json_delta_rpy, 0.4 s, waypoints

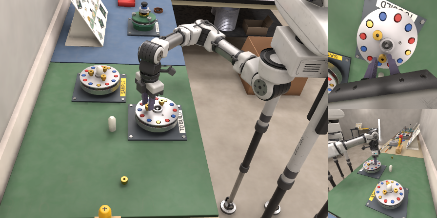R 671 -23 953, 0 0 -100, -54 84 0, 29. Base. Camera 743 895 1729, -11 -75 -65, -99 7 8

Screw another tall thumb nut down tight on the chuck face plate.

{"arm": {"position": {"x": -0.1, "y": 0.5, "z": -0.4}, "rotation": {"roll": 0.1, "pitch": 0.1, "yaw": 6.9}, "grip": 0.00}, "base": {"forward": -0.2, "left": -0.1, "turn_left": 0.0}}
